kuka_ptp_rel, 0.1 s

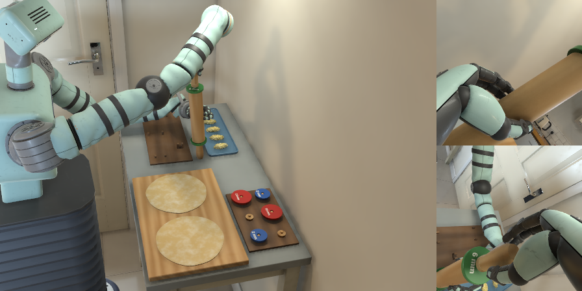R joints 108 13 -34 33 147 -132 -23, 527 58 352, 9 3 -100, -52 86 -2, 39, tips 13 14 105, 18 65 106, 4 65 105. L joints 40 17 -5 69 144 -78 32, 547 70 179, -42 -87 26, -91 42 -7, 39, tips 14 -13 105, 18 -64 105, 3 -64 106. Torso joints 261. Base. Camera 139 -1233 979, 29 78 -56, 94 -33 3

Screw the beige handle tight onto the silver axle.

R: GRIP(27.1)
R: SET_thumb({thumb_x 0.0, thumb_y 1.0, thumb_z 0.0})
R: SET_index({index_x 0.0, index_y -1.5, index_z 0.0})
R: SET_middle({middle_x 0.0, middle_y -1.3, middle_z 0.0})
L: GRIP(23.8)
